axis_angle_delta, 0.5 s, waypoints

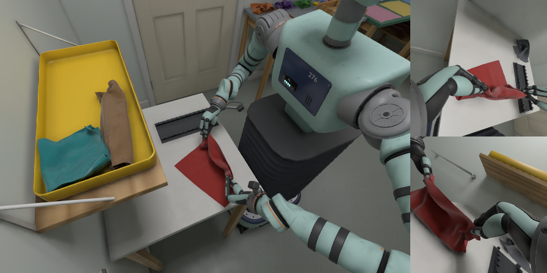R 372 -90 80, 40 41 -82, 81 26 53, 0, tips 13 34 105, 18 41 105, 4 38 105. L 374 112 95, -26 -93 -27, -71 0 70, 0, tips 13 -44 103, 22 -39 105, 5 -43 107. Base. Camera 583 335 709, -26 -53 -80, -91 41 3

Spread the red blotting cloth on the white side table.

right position: -3.7 0.0 -3.4; rotation: 0.05 -1.00 0.00 1.4; gripper: 0.0; thumb: 0.2 2.0 -0.9; index: -0.3 -1.3 -0.6; middle: 0.0 -0.7 -0.4
left position: -3.7 0.0 -3.4; rotation: 0.15 0.99 -0.01 2.4; thumb: 0.2 -1.6 -0.8; index: -0.6 0.9 -0.4; middle: -0.1 1.0 -0.5
base: 0.0 0.0 0.0
